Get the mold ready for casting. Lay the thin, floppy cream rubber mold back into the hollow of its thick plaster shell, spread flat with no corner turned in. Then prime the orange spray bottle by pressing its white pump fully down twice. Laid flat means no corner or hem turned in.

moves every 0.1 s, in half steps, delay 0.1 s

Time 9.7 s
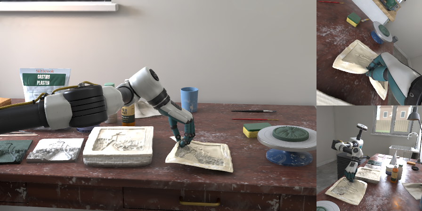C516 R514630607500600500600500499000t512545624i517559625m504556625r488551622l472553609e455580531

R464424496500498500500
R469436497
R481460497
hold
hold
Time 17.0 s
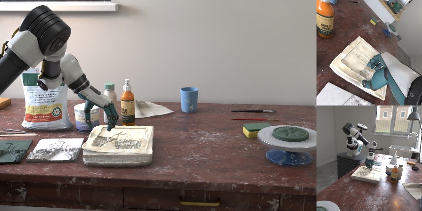C516 R452625626496600500600504503047t515516624i521578626m504578625r487577622l472580609e430538550

R511472498
R506486499
hold
hold
R498496499501500498500
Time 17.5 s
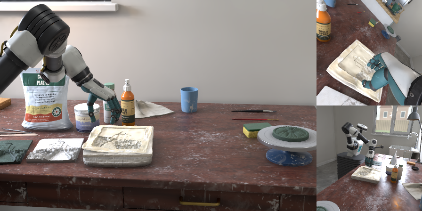C516 R454621626496600500600504503047t515516624i521578626m504578625r487577622l472580609e430537548

hold
hold
Rt501501500i500501500
R497496498t521511500i501515499m500507502r500502500
Rt545533490i503537493m500523504r499512501l498505499
Rt551553474i505552481m500555492r498533498l494518495
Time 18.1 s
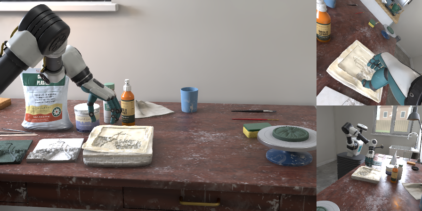C516 R454621626496600500600504503047t520518625i521581626m504579626r487578622l472580609e430538548

Rt530565459i504545477m500559482r496551487l490533485
Rt497560457i503525483m500542480r496551477l491534480
Rt484538473i501510492l494523482
Rt490514489i500506494m501509491r499509493l498507493
Rt499496504i496490510m500493505r500495504
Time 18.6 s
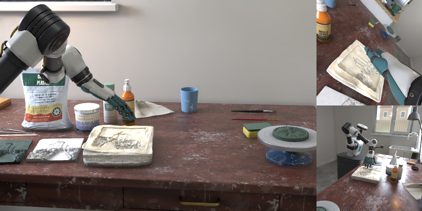C516 R454621626496600500600504503026t560602575i526639602m504646609r483641601l461620588e430537548

Rt497483512i491458525m499451518r501469517l501490508
Rt486470514i491425526m500407499r505422507l507449515
Rt473460506i496423512m502413464r507409468l515424491
Rt469459496i500449499m503449450r506436450l514435464
Rl514471461
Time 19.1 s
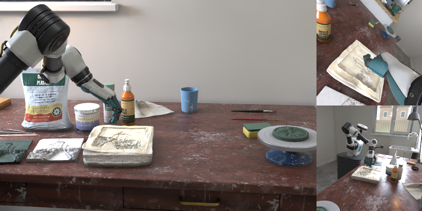C516 R454621626496600500600504503000t540567588i516562628m505550595r489548596l467551594e430537548

Rt487485496i500492498l505497479
Rt494495497i500498500m500499497r500500494l501500493
R499494502500498500500t497498497i500499500r500501496l500500496
R502484515504492498500t499499499
R509470531509484496500t499499498
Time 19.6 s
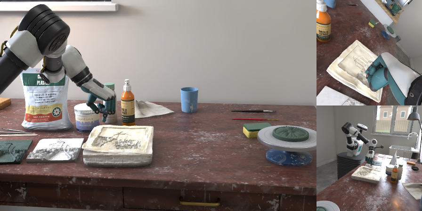C516 R454620626496600500600504504000t521545581i517549625m506544575r490540567l478539561e429537549

R513456551515476495500
R518446561517472492500
R518442566518468490500
R518442566518468490500
R516442560517466487500
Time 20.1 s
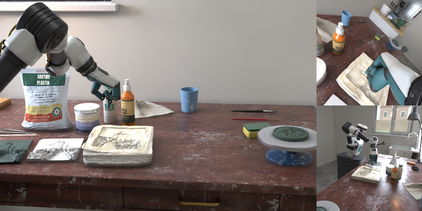C516 R458611639500599511597497523000t521544580i517548625m506543575r490540566l477539560e428536549

R516442557516466486500
R515442555514466485500
R515444552514468485500
R512444548513468482500
R510446544512468481500
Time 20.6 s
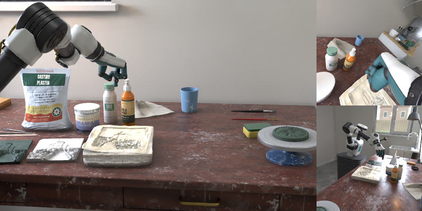C516 R463596656507597525584481551000t521544580i517548625m506543575r490540566l477539560e428537550

R510450540510468480500
R509458539510468480500
R508472536509470478500
R507484533509470478500
R509492539508470477500
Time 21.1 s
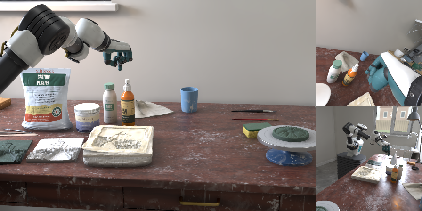C516 R466587666515592535563463569000t521544580i517548625m506543575r490540566l477539560e431539551

R512498548506474480500
R516510565503484488500
R515524566503492495500
R509534546
R504534517
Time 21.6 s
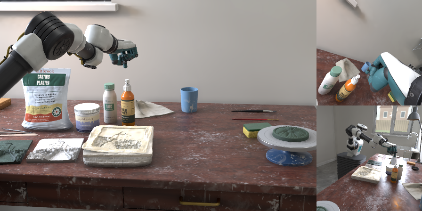C516 R470591681520589541546455576000t521544580i517548625m506543575r490540566l477539560e429545564

R501522498
R499508494
hold
hold
hold
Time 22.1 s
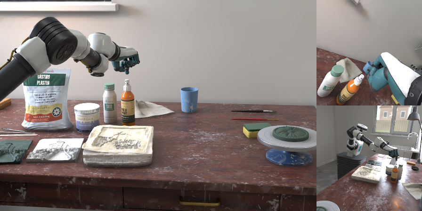C516 R470595682519589541547454576000t521544580i517548625m506543575r490540566l477539560e431547564

hold
R497506501
R496514502
R496520502
R497518501
R496518495
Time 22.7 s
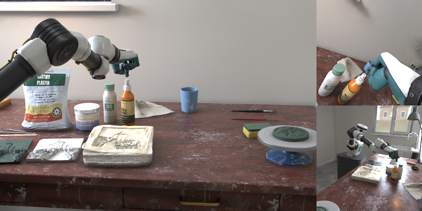C516 R470599682519589541547455576000t521544580i517548625m506543575r490540566l477539560e432549565

R494522491
R493524489
R492532490499500502500i500498499
R494536491i501495499
R494538494i501495499
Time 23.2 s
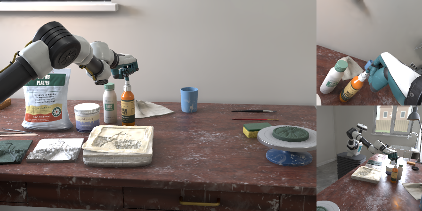C516 R469602681520588543547453575000t521544580i516555627m506543575r490540566l477539560e434550564

R496534495
Ri501491498
Ri502487497
Ri502486496
Ri502485496
R499526502i502483495
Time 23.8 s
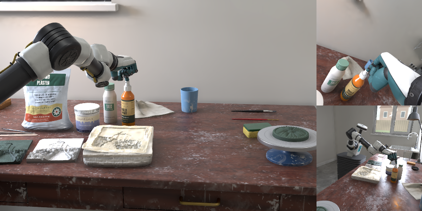C516 R469603680521588544546452574000t521544580i516559627m506543575r490540566l477539560e435551564

R501512506i502482494
R504498509i503482494
R502482511i503483494
R500476507i503485494
R499474502i502487494
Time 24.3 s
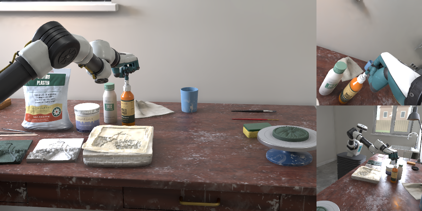C516 R470600682519589542547454576000t521544580i519542622m506543575r490540566l477539560e432549566

R497476498i501491495
Ri499500500
Ri499507503
Ri498509504
hold
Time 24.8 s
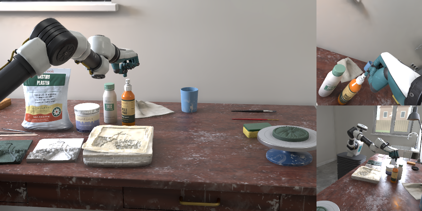C516 R470597682519589541547455576000t521544580i518543622m506543575r490540566l477539560e431548565

R499496497i499505502
hold
R499500497
R498510499
R497520498498500499500
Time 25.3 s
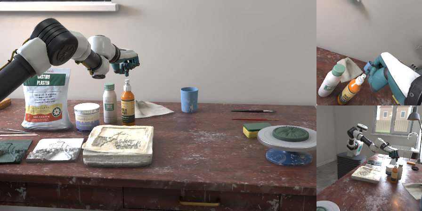C516 R470598682519589541547455576000t521544580i517547624m506543575r490540566l477539560e431548565

R494524494
R494526491
R493530489i500498500
R495536490i500498500
R495538492
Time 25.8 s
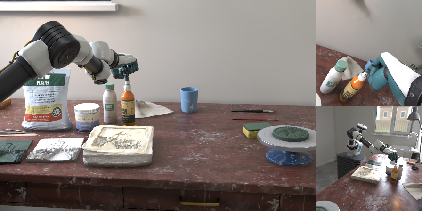C516 R469602681520588542546454575000t521544580i516553626m506543575r490540566l477539560e434550564

R496538495i501495498
Ri501493498
Ri502490497
Ri502486497
Ri502485496
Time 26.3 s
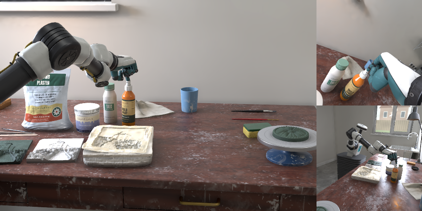C516 R469603680521588543546452575000t521544580i516561628m506543575r490540566l477539560e434551564

R497530501i502483495
R500520504
R502506508i502486495
R504490509i502487496
R502472508
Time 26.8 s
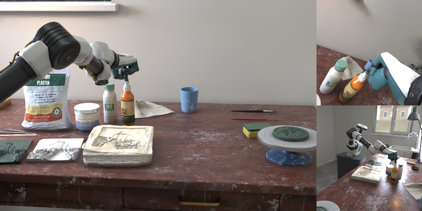C516 R470601682520589542547454576000t521544580i518545624m506543575r490540566l477539560e433550565

R497454501i502491496
R492434490
R480422471i499504502
R471430456i499504502
R465448447i498505502
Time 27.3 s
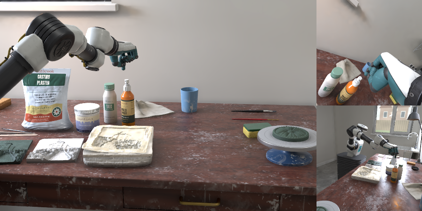C516 R468587678519589541547455576000t521544580i519543623m506543575r490540566l477539560e429542560

R463462443i499503501
R468478449
R474486462
R485494479
hold
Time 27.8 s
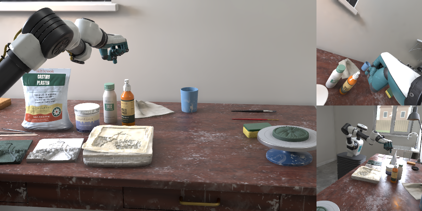C516 R461582668520589541547455576000t521544580i518545623m506543575r490540566l477539560e432539547

hold
R497496498
hold
hold
Ri499502501
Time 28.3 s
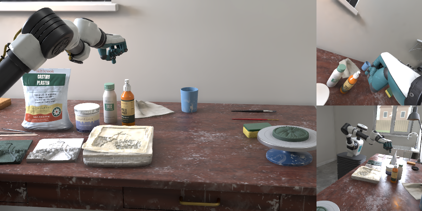C516 R461582667519589541547455576000t521544580i518545623m506543575r490540566l477539560e432539547

Rt500501508i499510503m500500504r500500501
Rt498493529i498527505m500501520r499498513l501498505
Rt496468543i501547503m498522542r498508537l501501526
Rt495450534i502545499m498555544r497544553l497525546
Rt497452514i505533496m499554528r498561541l493560537
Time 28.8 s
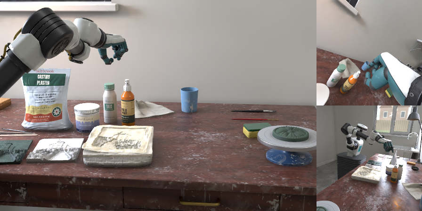C516 R461582667519589541547455576025t518527618i517582629m504553608r489541593l480536577e432539547

Rt499473500i504516496m500536508r499551517l493557517
Rt500489497m500518500r501529500l498538498
Rr500513498l500517494
hold
hold
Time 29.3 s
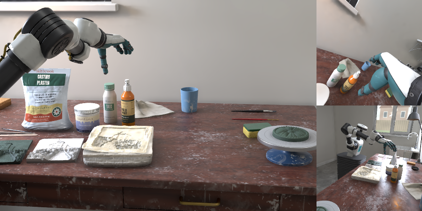C516 R461582667519589541547455576096t516489623i521602625m504606625r487606622l472603603e432539547

hold
hold
hold
hold
Ri500503499
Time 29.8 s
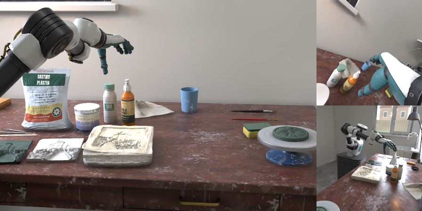C516 R461582667519589541547455576096t516488623i521603625m504606625r487607622l472604602e432539547

hold
hold
hold
hold
hold
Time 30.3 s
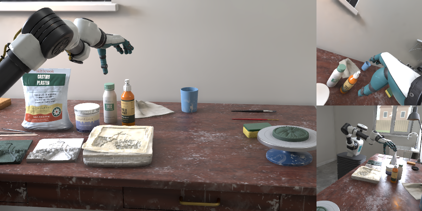C516 R461582667519589541547455576096t516488623i521604625m504606625r487607622l472604602e432539547

done
